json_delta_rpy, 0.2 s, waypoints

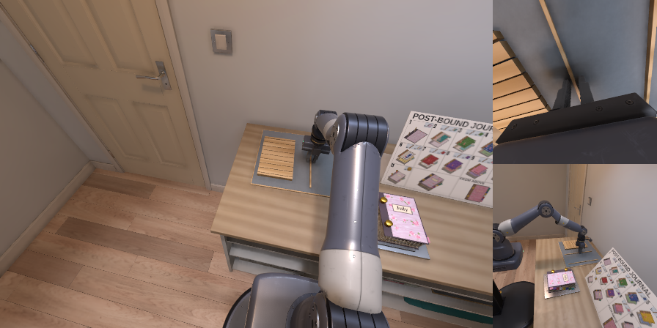R 678 23 22, 1 0 -100, -1 -100 0, 18. Base. Camera 17 171 731, 62 14 -77, 22 -97 0

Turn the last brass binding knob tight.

{"arm": {"position": {"x": -8.0, "y": -4.0, "z": 52.9}, "rotation": {"roll": -0.1, "pitch": 0.0, "yaw": 0.1}, "grip": 0.53}, "base": {"forward": 0.2, "left": -0.4, "turn_left": 0.0}}
